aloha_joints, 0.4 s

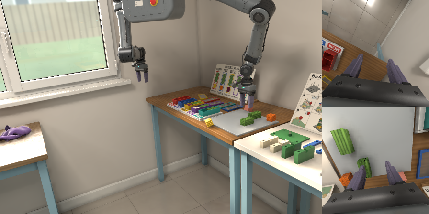R joints 11 65 -70 90 -33 -24 125, 228 -430 889, 0 0 -100, 50 86 0, 54. L joints -19 -9 26 111 -8 -90 -29, 285 359 993, 0 0 -100, 18 98 0, 66. Torso joints 720. Base. Camera -1297 -863 1400, 79 54 -30, 54 -84 -9
[-0.326, -0.162, 0.448, 1.931, -0.139, -1.567, -0.513, 0.71, 0.200, 1.140, -1.214, 1.563, -0.575, -0.414, 2.184, 0.58, 0.720, 0.000, 0.000, 0.000]

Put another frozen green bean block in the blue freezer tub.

[-0.326, -0.161, 0.446, 1.930, -0.139, -1.566, -0.511, 0.71, 0.184, 1.155, -1.206, 1.445, -0.541, -0.301, 2.111, 0.58, 0.720, 0.000, 0.000, 0.000]
